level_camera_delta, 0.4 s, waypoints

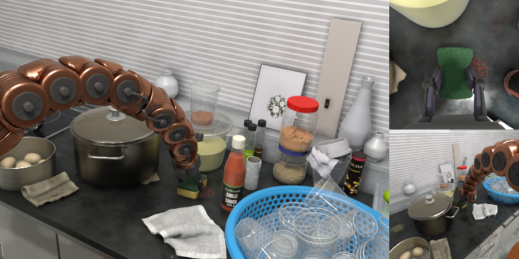R 28 702 1039, 17 90 39, 93 -1 -38, 48. Camera 725, 2 45 90, 100 -6 0

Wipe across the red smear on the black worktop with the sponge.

R473484511500500501499
